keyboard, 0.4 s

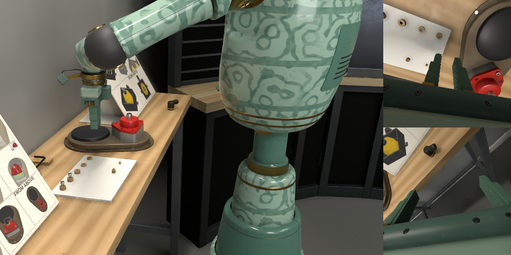R 151 469 1598, -77 62 15, 47 39 79, 110. L -259 450 1149, 0 100 0, 3 0 100, 22. Base. Camera 1422, 1 37 93, 100 -4 0

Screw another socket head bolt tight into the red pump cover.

L> a20 f15 s85 q24
